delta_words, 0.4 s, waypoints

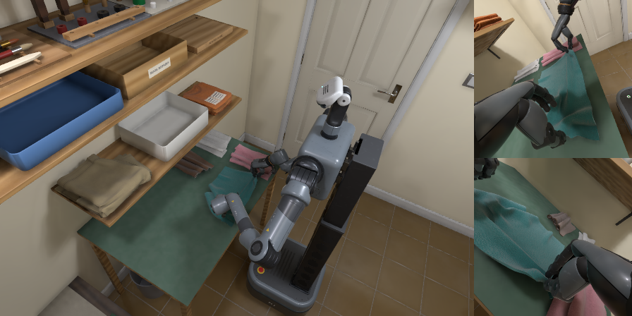R 195 1305 1166, -6 100 3, -94 -6 33, 2, tips 18 30 123, 24 48 124, 6 48 125, -13 47 121. L 18 1282 894, 1 100 4, -4 4 -100, 50, tips 17 -13 124, 27 -80 125, 6 -80 125, -16 -80 121. Base. Camera 1365, 5 71 70, 100 -7 0

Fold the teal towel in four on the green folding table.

R right 7 up 10 away 18 close 2t503532487i499481490m500489494r500500500 L right 9 up 12 near 3 ccw 16 close 1t500500500i500500500m500501500r500500500 B500500500
